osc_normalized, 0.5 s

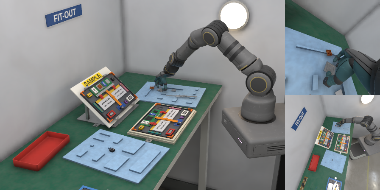R 378 -452 15, 7 3 -100, 38 -92 0, 23, tips 14 15 90, 13 64 92, 6 37 62. Base. Camera 716 1253 764, -13 -90 -41, -99 15 -3

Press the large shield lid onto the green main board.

[-0.005, -0.001, -0.054, 0.000, 0.000, 0.007, 0.43, 0.000, 0.000, 0.000, 0.000, 0.000, 0.000, 0.000, 0.000, 0.000, 0.000, 0.000, 0.000]
